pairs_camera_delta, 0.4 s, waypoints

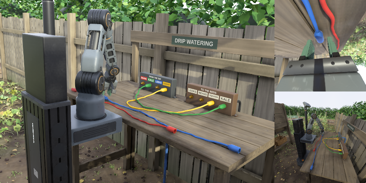R -198 11 1656, -28 78 55, -82 11 -57, 41. Base. Camera 484, 4 -97 -25

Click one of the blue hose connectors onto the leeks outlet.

position x=-2 y=+24 z=+9 grip=-40 | base forward=+0 left=+0 turn_left=+0.0
